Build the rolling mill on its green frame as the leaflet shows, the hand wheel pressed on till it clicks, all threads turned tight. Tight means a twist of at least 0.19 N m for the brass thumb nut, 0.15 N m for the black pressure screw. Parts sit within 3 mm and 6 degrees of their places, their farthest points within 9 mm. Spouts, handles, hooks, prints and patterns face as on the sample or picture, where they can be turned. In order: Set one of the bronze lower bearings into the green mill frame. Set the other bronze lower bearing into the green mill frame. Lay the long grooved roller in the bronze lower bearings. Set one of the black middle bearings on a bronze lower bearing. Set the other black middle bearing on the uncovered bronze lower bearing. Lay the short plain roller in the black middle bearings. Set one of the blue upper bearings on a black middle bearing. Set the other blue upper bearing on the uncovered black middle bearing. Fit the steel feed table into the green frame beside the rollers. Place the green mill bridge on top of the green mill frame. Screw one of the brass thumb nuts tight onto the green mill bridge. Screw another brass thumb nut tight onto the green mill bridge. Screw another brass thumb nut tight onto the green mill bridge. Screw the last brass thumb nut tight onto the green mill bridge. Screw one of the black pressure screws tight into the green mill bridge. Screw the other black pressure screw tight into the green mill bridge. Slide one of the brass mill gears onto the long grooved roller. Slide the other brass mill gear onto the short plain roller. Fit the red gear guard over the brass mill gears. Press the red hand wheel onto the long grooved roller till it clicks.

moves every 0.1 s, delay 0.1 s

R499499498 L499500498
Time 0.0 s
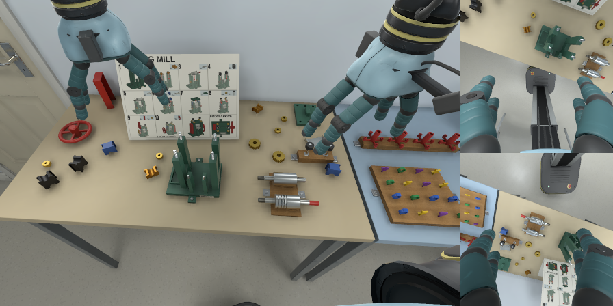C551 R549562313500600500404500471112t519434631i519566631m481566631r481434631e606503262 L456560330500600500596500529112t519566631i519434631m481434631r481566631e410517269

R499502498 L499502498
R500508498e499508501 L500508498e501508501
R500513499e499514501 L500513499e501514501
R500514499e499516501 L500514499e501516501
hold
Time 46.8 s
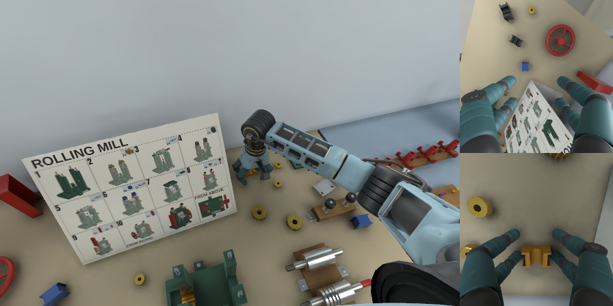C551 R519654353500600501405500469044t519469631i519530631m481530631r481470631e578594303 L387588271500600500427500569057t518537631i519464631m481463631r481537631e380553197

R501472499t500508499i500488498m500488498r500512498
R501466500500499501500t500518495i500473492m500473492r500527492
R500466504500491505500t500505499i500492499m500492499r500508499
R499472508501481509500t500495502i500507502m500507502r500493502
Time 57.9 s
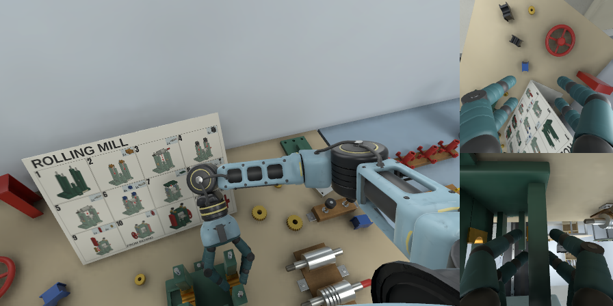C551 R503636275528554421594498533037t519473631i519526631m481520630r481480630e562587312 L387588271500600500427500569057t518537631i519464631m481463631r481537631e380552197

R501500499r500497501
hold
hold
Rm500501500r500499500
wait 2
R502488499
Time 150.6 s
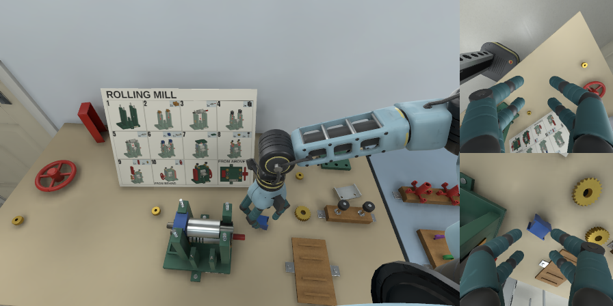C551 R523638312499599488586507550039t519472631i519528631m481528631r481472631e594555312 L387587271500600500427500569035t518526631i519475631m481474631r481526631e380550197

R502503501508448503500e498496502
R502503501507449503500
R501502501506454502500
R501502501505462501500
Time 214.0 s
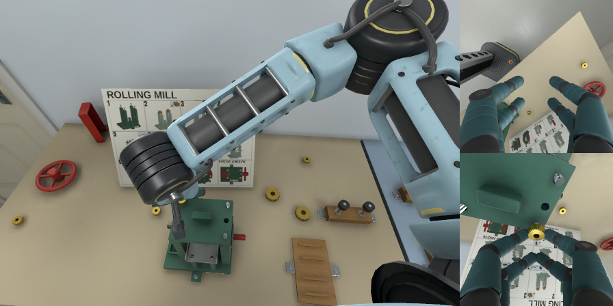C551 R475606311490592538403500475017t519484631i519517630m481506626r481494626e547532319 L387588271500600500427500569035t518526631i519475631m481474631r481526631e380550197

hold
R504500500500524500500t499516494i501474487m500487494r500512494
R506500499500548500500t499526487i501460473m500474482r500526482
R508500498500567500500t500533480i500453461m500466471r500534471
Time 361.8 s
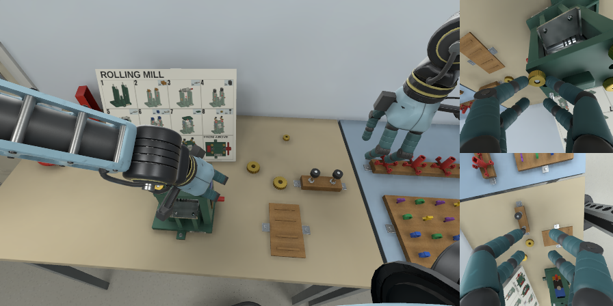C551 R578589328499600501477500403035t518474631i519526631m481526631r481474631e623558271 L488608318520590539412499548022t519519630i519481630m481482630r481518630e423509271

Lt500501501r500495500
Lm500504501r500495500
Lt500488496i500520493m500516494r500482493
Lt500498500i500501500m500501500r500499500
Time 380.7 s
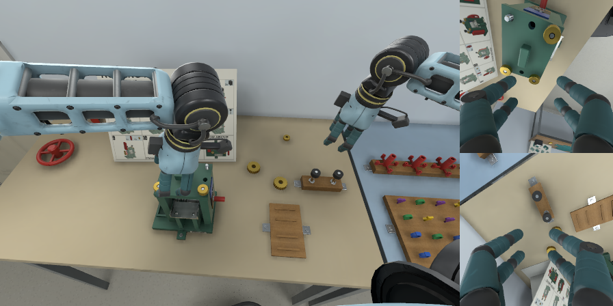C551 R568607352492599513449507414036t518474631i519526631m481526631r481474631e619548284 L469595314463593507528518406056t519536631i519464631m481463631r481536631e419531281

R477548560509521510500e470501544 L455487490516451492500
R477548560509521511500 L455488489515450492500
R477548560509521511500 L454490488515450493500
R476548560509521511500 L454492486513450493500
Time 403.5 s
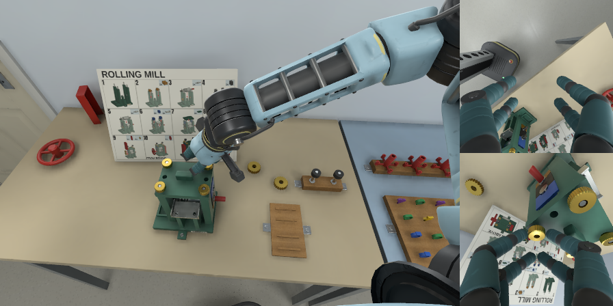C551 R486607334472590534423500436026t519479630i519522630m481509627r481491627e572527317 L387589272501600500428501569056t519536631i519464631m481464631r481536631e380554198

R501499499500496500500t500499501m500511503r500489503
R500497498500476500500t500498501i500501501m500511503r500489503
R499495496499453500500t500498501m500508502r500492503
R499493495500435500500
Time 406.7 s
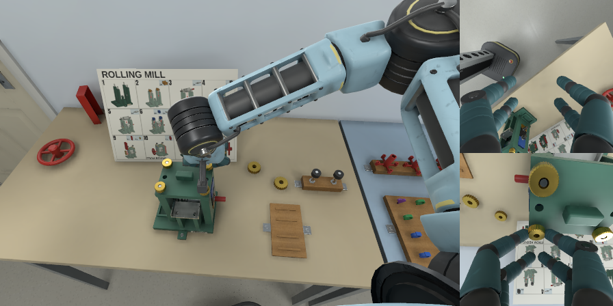C551 R488607335498590544400500496020t519483631i519519631m481511628r481490628e561532320 L387589272501600500428501569056t519536631i519464631m481464631r481536631e380554198

Rt500512495i500480492m500485494r500515494
R502500500t499528486i500460476m500465477r500535476
R502500500t499536477i500451460m500457461r500543461
Rt500534479m500463467r500537466
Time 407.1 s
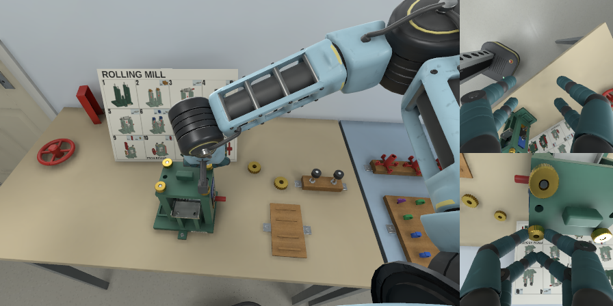C551 R488608335498590544400500495016t519484630i519517631m481505627r481495627e561532320 L387589272501600500428501569056t519536631i519464631m481464631r481536631e380554198

Rm500464467
hold
hold
hold
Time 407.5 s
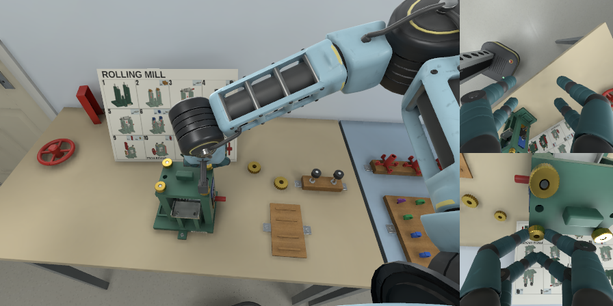C551 R488608335498590544400500495016t519485629i519517631m481505627r481496627e561532320 L387589272501600500428501569056t519536631i519464631m481464631r481536631e380554198

hold
hold
R502500500
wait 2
R504500500499524500500
R506500499499548500500
R508500498500568499500
R508500496500576499500
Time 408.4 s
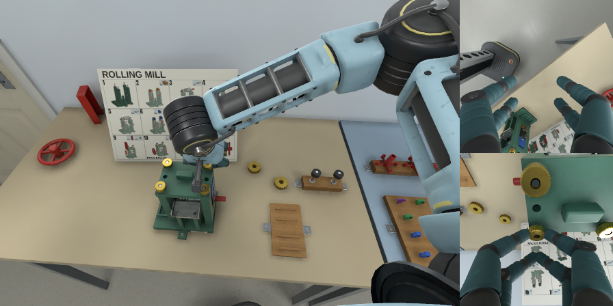C551 R489608335506590543401499515016t519485629i519517631m481505627r481496627e557533321 L387589272501600500428501569056t519536631i519464631m481464631r481536631e380554198

R507500495501578499500
R506500494501579499500
R505500493501579499500
R504500493500579499500e483515499
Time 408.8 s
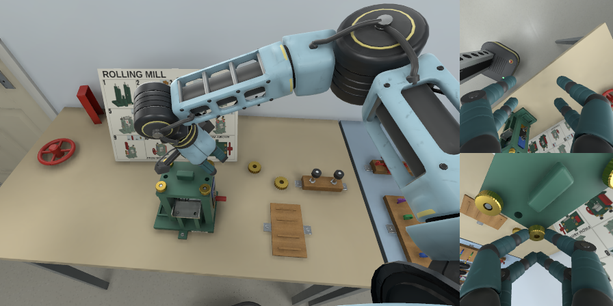C551 R492608333536590524445500583016t519485629i519517631m481505627r481496627e546537320 L387589272501600500428501569056t519536631i519464631m481464631r481536631e380554199

R503500492500579499500e492513500
R502500492500579500500
R500500493500580500500
R499500493500580499500
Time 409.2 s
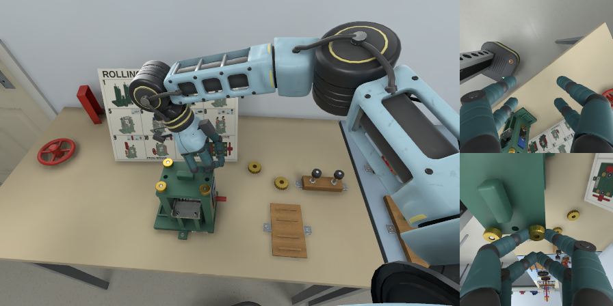C551 R492608330542590488527500596016t519485629i519517631m481505627r481496627e543542320 L387589272501600500428501569056t519536631i519464631m481464631r481536631e380554198

R498500494500580499500
R497500496499580499500e538503504
R496500497499580500500
R496500498499580500500
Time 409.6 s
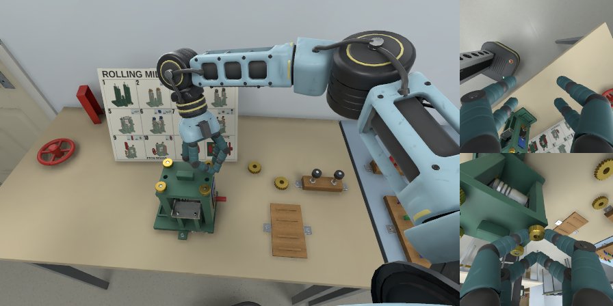C551 R490608328518590461591500542016t519485629i519516631m481505627r481496627e551544322 L387589271501600500428501569056t519536631i519464631m481464631r481536631e380554198

R496500500499580500500
R497499501499577501500
R498499501499564501500
R499499501498548501500e529491493
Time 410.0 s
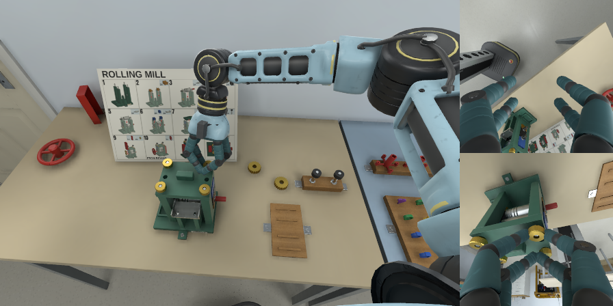C551 R487608328482591461591500458016t519484629i519516631m481505627r481496627e567543321 L387589271501600500428501569056t519536631i519464631m481464631r481536631e380554198

R500499500498536501500
R500499500499530501500
R501499500500528501500
R501500500500530500500t499533480i500452459
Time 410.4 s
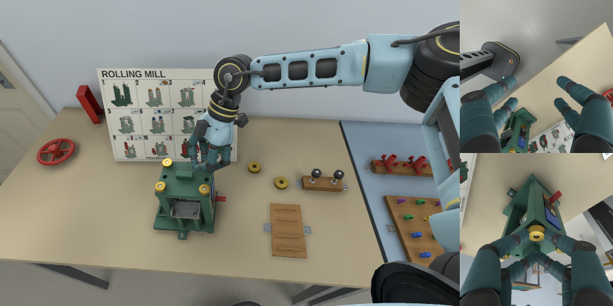C551 R485608329466590473562500421016t519485629i519516631m481505627r481496627e575540319 L387589271501600500428501569056t519536631i519464631m481464631r481536631e380554198

R501500502500543500500
R501500503500558500500
R501499504500569500500e497458489
R502499504500573501500e488461491
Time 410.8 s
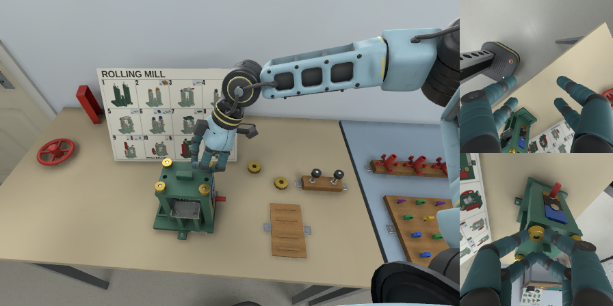C551 R485608330458590490523500403016t518485629i519516631m481505627r481496627e579535317 L387589271501600500428501569056t519536631i519464631m481464631r481536631e380554198

R504500504500575501500e481473496
R505500504501574501500t501527485i500458470m500469475r500531475e479494504
R504499503501557502500t500511496i500481492m500487493r500513493e482504506
R503499502502535502500t500499500i500501500m500501500r500499500e489507506
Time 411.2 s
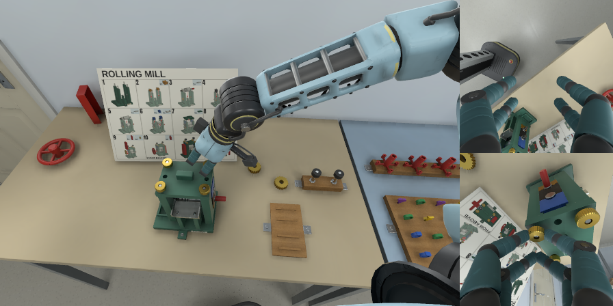C551 R486608333465591523446500416016t518484630i519516631m481505627r481496627e575526316 L387589272501600500428501569056t519536631i519464631m481464631r481536631e380554198

Rt500497500i500503500m500503500r500497500
R502499500t500496500i500505500m500504500r500496500
Rt500493501i500506500m500511502r500488502
Rt501495501i500505500m500513503r500487503
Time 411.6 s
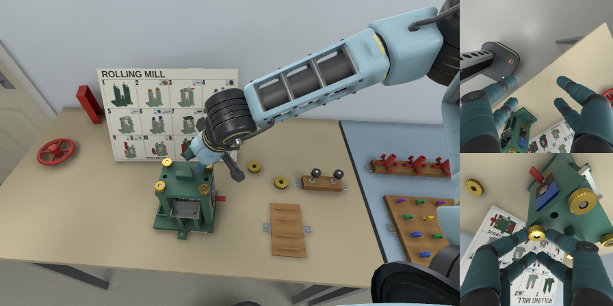C551 R486608334472590534423500436023t518481630i519520631m481508628r481492628e572528317 L387589272501600500428501569056t519536631i519464631m481464631r481536631e380554198

Rt501498501i500502500m500512503r500488503
R501499499500497500500r500492501
R500497497500478500500m500504501r500495501
R499495496499455500500
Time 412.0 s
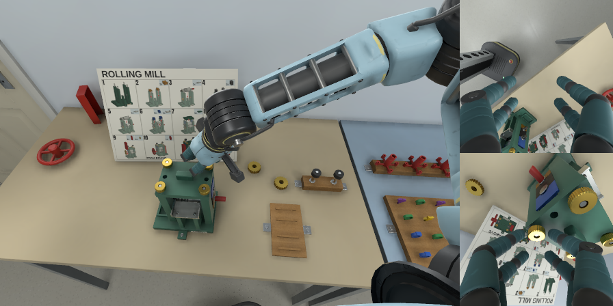C551 R486608334472590534424500436031t519477631i519524631m481521631r481479631e572528317 L387589272501600500428501569056t519536631i519464631m481464631r481536631e380554198

R499493495499436500500m500502500
R499492494500426501500
R500492494501423502500
R501495494500421502500
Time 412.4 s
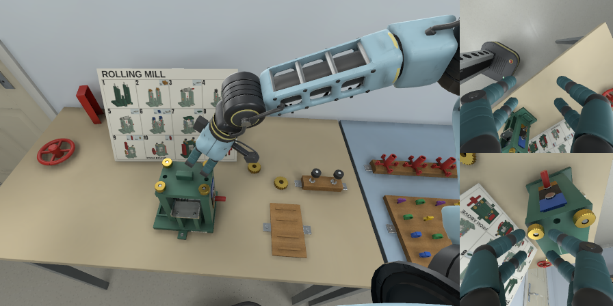C551 R485606332460591512470500405031t519477631i519524631m481523631r481477631e579532316 L387589272501600500428501569056t519536631i519464631m481464631r481536631e380554198

R502497493500420502500
R503498492499420502500
R504499492499420502500e460518513
R505499493499420502500
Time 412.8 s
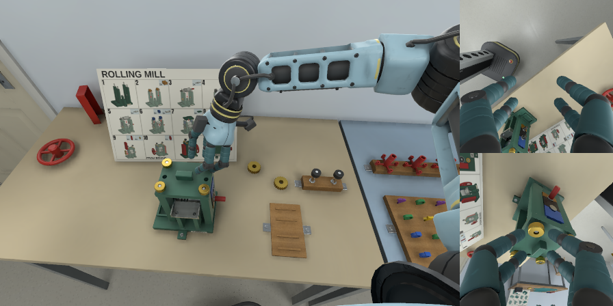C551 R486605330465591477553499415031t519477631i519524631m481524631r481477631e577541319 L387589272501600500428501569056t519536631i519464631m481464631r481536631e380554198

R506498494499420502500
R507498496499420501500
R508499498499420500500
R508499500500421500500
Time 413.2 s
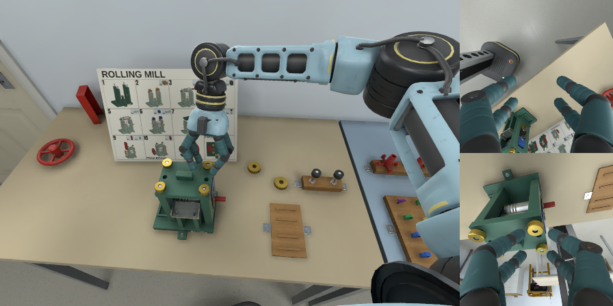C551 R488605328494590457599500486031t519477631i519524631m481524631r481477631e562545322 L387589271501600500428501569056t519536631i519464631m481464631r481536631e380554198

R508500501500421500500e454496496
R507499503500421500500e463491494
R506499504500421500500e468482493
R505499505500421500500e478479493
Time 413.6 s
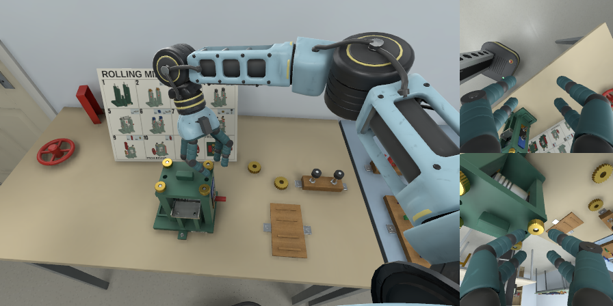C551 R491605328528590467575501566031t519477631i519524631m481524631r481477631e547544321 L387589271501600500428501569056t519536631i519464631m481464631r481536631e380554198

R504499506501421499500
R502499506501421499500
R501499507500421499500
R499499506500421500500
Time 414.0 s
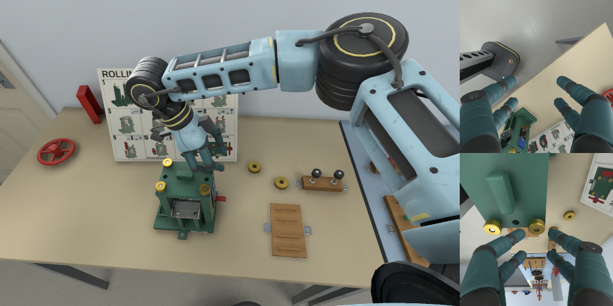C551 R492605331543590501498500600031t519477631i519524631m481524631r481477631e543538320 L387589272501600500428501569056t519536631i519464631m481464631r481536631e380554198

R498502505500421500500
R496504504500421500500
R495506503500421500500e537491501
R495507501500424500500t500505500i500496500m500496500r500505500e541493500
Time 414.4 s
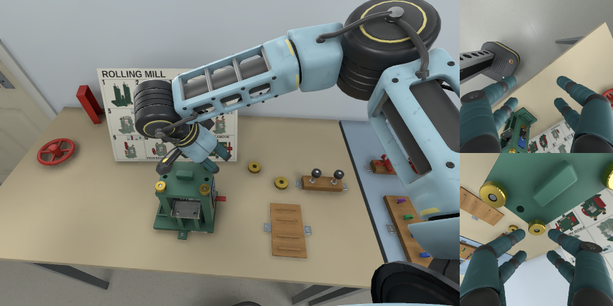C551 R491606334527590534423500563031t519477631i519524631m481524631r481477631e550534320 L387589272501600500428501569056t519536631i519464631m481464631r481536631e380554198

R497505499500443500500t500506499i500493499m500494499r500506499
R498502498501466500500t500514495i500479493m500479493r500521492
Rt500505500i500496500m500496500r500505500
Rt500497501i500502500m500499501r500502501
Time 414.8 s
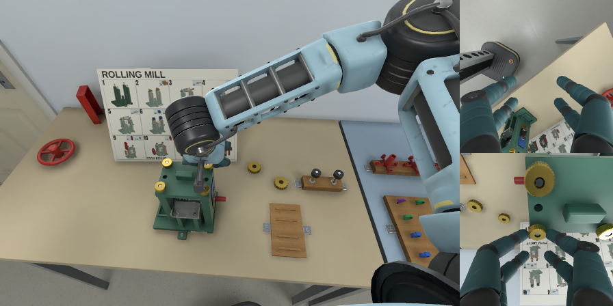C551 R488608335500590544400500500019t519484630i519519630m481516630r481484630e560532320 L387589272501600500428501569056t519536631i519464631m481464631r481536631e380554198

Rm500502503r500497503
Rt500512495i500480492m500485493r500515493
Rt500526487i500461478m500465478r500534478
R502500500t500534478i500452463m500458463r500542463
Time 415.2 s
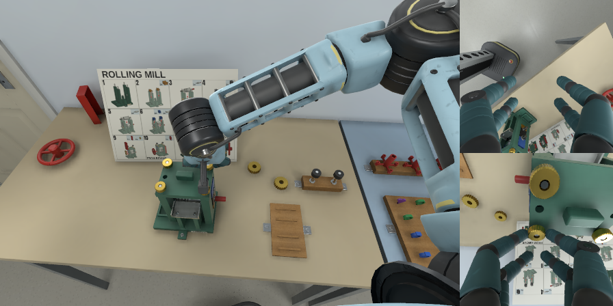C551 R488608335498590544400500496020t519483630i519519630m481511629r481490629e561532320 L387589272501600500428501569056t519536631i519464631m481464631r481536631e380554198

Rt500533479m500464468r500535468
Ri500453462r500535468
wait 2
R504500499499524500500
R506500499499548500500
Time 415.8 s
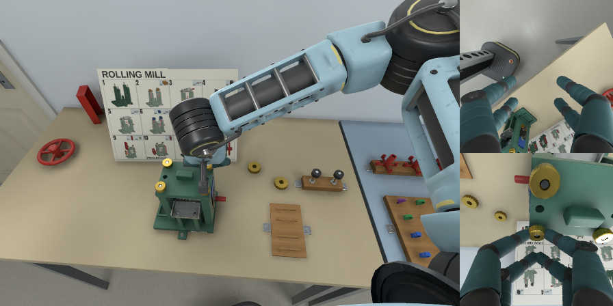C551 R488608335498590544400500496016t519485629i519517630m481505627r481496627e561532320 L387589272501600500428501569056t519536631i519464631m481464631r481536631e380554198

R507499498500567499500
R507499496500575499500
R507499495501578499500
R506499494501579500500
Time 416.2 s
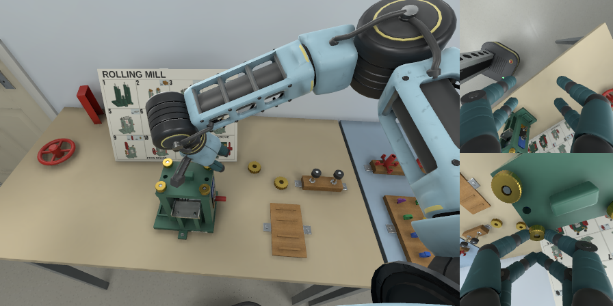C551 R490608335523590536415500553016t519485629i519517630m481505627r481496627e551535321 L387589272501600500428501569056t519536631i519464631m481464631r481536631e380554199

R505499493501579499500
R504499493500579499500e484515499
R502500493500579499500e491514500
R501500493500579500500e501512502
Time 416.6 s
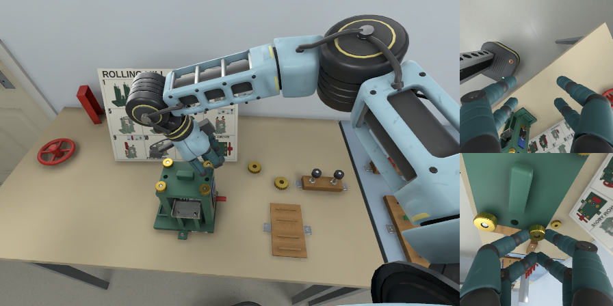C551 R492608332543590506485500599016t519485629i519517630m481505627r481496627e543540320 L387589272501600500428501569056t519536631i519464631m481464631r481536631e380554198

R500500493500579500500
R499499494500579500500
R498499495500579500500
R497500496500579500500
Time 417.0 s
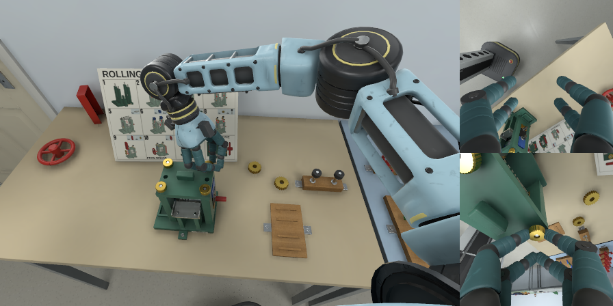C551 R491608329533590472565500576016t519485629i519517630m481505627r481496627e545543321 L387589272501600500428501569056t519536631i519464631m481464631r481536631e380554198

R497499497499580500500e546500503
R497499499499577500500
R498499499499564500500
R499499500499548500500
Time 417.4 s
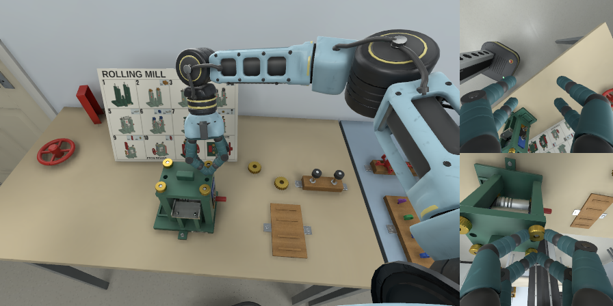C551 R488608327500590457600500500016t519485629i519516630m481505627r481496627e559544322 L387589271501600500428501569056t519536631i519464631m481464631r481536631e380554198

R500499499499536501500
R500499500499530501500
R501499500500528501500
R501499500500527500500
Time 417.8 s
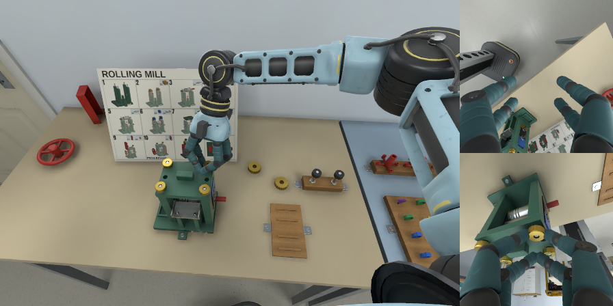C551 R487608328480590461589500454016t519484629i519516630m481505627r481496627e568543321 L387589271501600500428501569056t519536631i519464631m481464631r481536631e380554198

R501499500500527500500
R501499500500526500500
R501499500500526501500
R501499500500526501500
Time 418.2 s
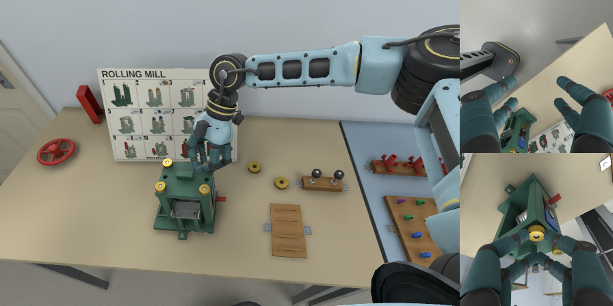C551 R486608328470590468572499431016t519485629i519516630m481505627r481496627e573542320 L387589271501600500428501569056t519536631i519464631m481464631r481536631e380554198

R501499500500526500500e512489495
R501499500501529500500
R501500502501543500500
R501500503501558500500
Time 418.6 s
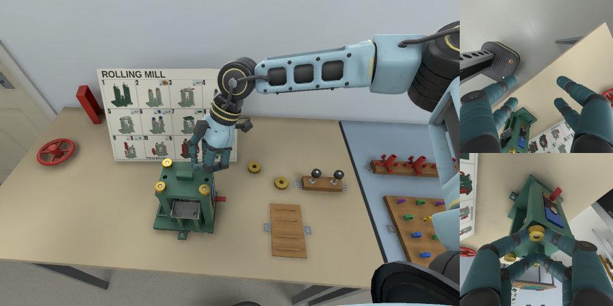C551 R485608329462590478549499413016t519485629i519516630m481505627r481496627e577539319 L387589271501600500428501569056t519536631i519464631m481464631r481536631e380554198

R502499504500569501500
R503499504500573501500e489463491
R504500504500575501500e481473496
R505499504500574501500t500527486i500459472m500470476r500530476e478492503
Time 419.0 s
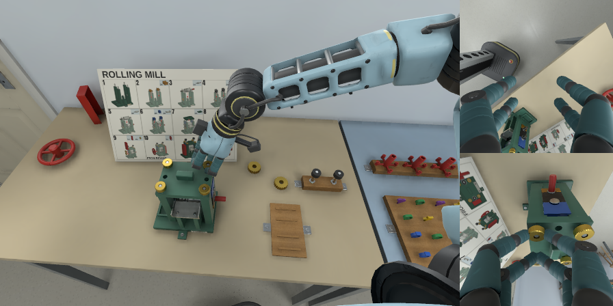C551 R485608332458591507483500401016t519485629i519516630m481505627r481496627e578529316 L387589272501600500428501569056t519536631i519464631m481464631r481536631e380554198

R505499503501557502500t500511496i500482493m500487493r500513493e482503506
R504499501502534502500t500499500i500501500m500501500r500499500e489506505
Rt500497500i500503500m500503500r500497500
Rt500495500i500504500m500504500r500496500
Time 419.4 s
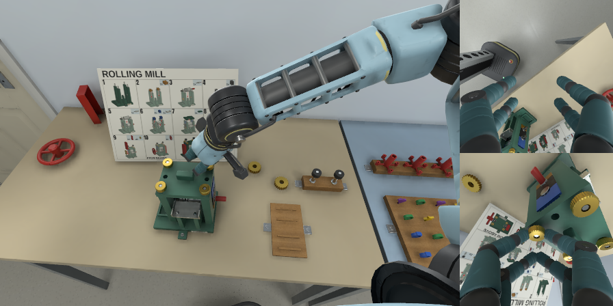C551 R486608334471590532426500432018t518484630i519518630m481506627r481495627e573527317 L387589272501600500428501569056t519536631i519464631m481464631r481536631e380554198

Rm500503500r500497500
Rt500499500i500502500
Ri500501500m500507501r500492501
R501499499500498500500t500499500m500510502r500489502
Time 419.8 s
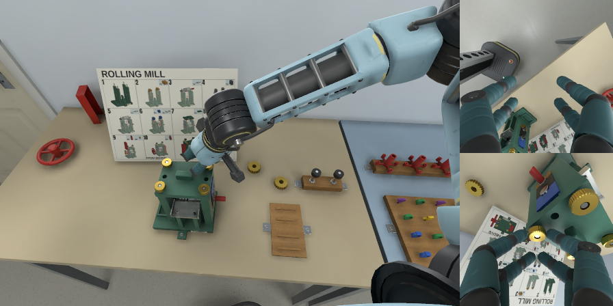C551 R486608334472590534423500436026t518479630i519522630m481510627r481491627e572527317 L387588272501600500428501569056t519536631i519464631m481464631r481536631e380554198

R500497497500479500500t500498501i500501500m500510503r500489503
R499494496500455500500t500497501m500508502r500492502
R499492495500436500500i500501501m500505502r500495502
R499491494500426501500m500503501r500497501
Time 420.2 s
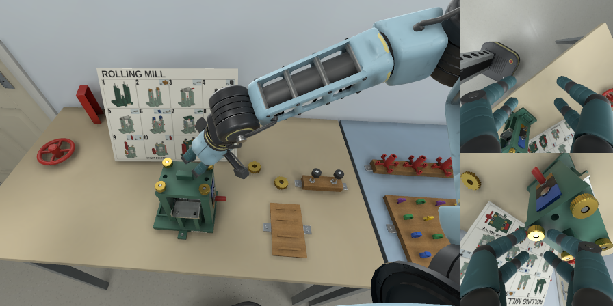C551 R486607333467590527436500423029t518478630i519523630m481520630r481480630e575528317 L387589272501600500428501569056t519536631i519464631m481464631r481536631e380554198

R500493494500423502500m500502501r500498501
R500495494500421502500
R501498493500420502500
R503498492499419502500
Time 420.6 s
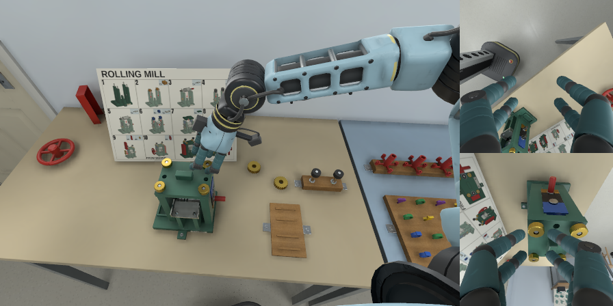C551 R485605331458591495512500401030t518477631i519523631m481523631r481477631e580536317 L387588272501600500428501569056t519536631i519464631m481464631r481536631e379554198

R504498492499419502500
R506499493499420502500e451513512
R506499494499420502500
R507499496499421501500
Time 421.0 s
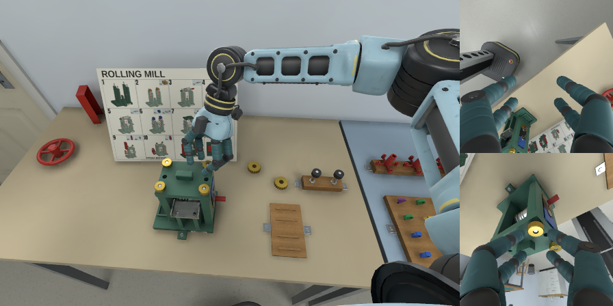C551 R487605328477590464584499445030t518477631i519523631m481523631r481477631e570544321 L387589271501600500428501569056t519536631i519464631m481464631r481536631e380554198

R508499497499421500500
R508499499500421500500
R508499501500421500500
R507499503500421500500e462492494
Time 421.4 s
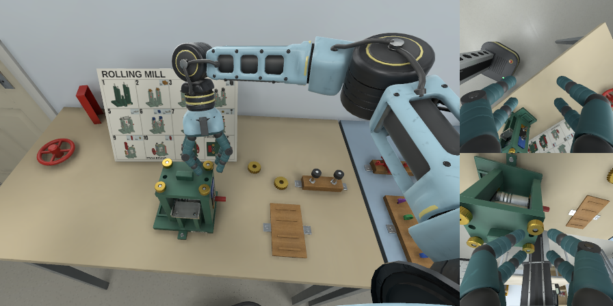C551 R489605328512590458596500528030t518477631i519523631m481523631r481477631e554545322 L387589271501600500428501569056t519536631i519464631m481464631r481536631e380554198

R506499505500420500500e469484493
R505499506501420500500e477478493
R504499506501421499500e488478494
R502499506501421499500
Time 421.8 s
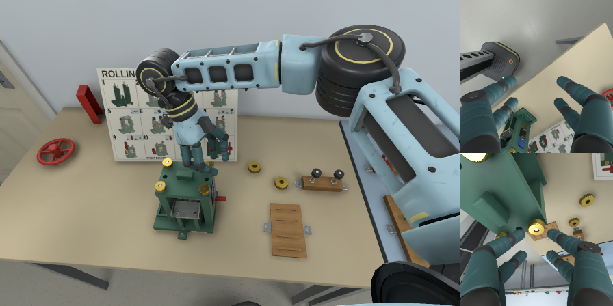C551 R492605330539590482540501592030t518477631i519523631m481523631r481477631e543541320 L387589271501600500428501569056t519536631i519464631m481464631r481536631e380554198

R501499506500421499500
R499499506500421499500
R498502505500421500500
R496504504500421500500
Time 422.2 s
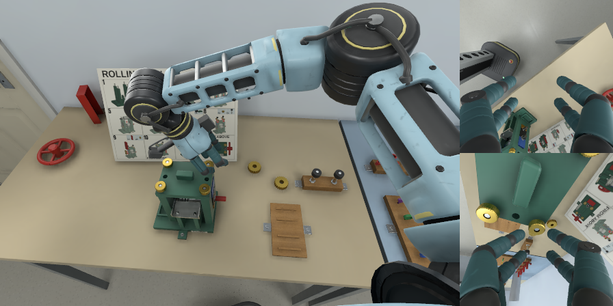C551 R492605333539590519456500590030t518477631i519523631m481523631r481477631e545536320 L387589272501600500428501569056t519536631i519464631m481464631r481536631e380554198

R496506503500421500500
R495507501500424499500t500504501i500494500m500495500r500505500e541493500
R496505499500443500500t500511501m500490500r500510500
R498502498500467500500t500510500i500494500m500495500r500505500
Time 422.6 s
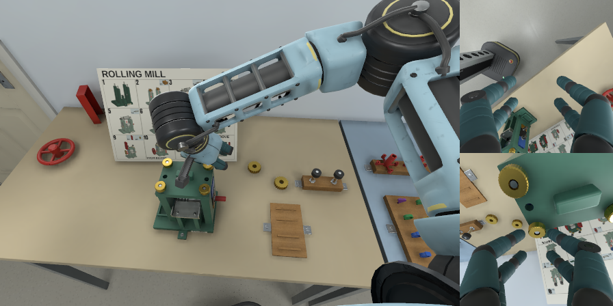C551 R489607335511590542403500525029t518477631i519522631m481522631r481478631e556533320 L387589272501600500428501569056t519536631i519464631m481464631r481536631e380554198

Ri500499500m500495500r500506500
R500500499500495500500t500506497i500489496m500492497r500508497
Rt500519491i500469485m500473486r500527486
Rt500529483i500456471m500462473r500538473
